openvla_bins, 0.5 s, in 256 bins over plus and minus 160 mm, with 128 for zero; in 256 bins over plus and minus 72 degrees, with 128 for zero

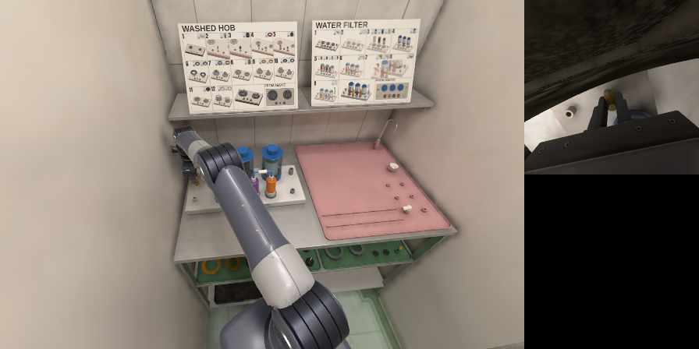R -294 20 922, -7 71 70, -6 -70 71, 17. Base. Camera 738, 0 -71 -70

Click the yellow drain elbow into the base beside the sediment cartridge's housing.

128 127 127 128 128 128 78 128 128 128
